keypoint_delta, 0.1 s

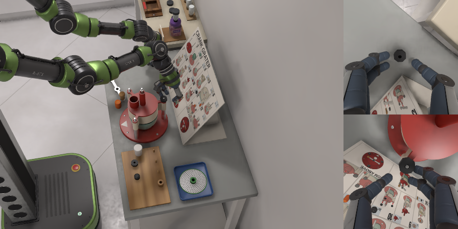R 12 1414 1094, 0 100 0, -80 0 61, 34, tips 0 -25 145, 12 32 148, -12 21 146. L -63 1524 1403, 0 100 0, 76 0 65, 42, tips 0 30 146, 12 -30 147, -12 -29 146. Base. Camera 1570, 1 82 58, 100 -2 0

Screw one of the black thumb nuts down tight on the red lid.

R473501514498499502506499496t500500500i500487497m500502500 L501501500504500504497500498i500500500m500499500 B501500500
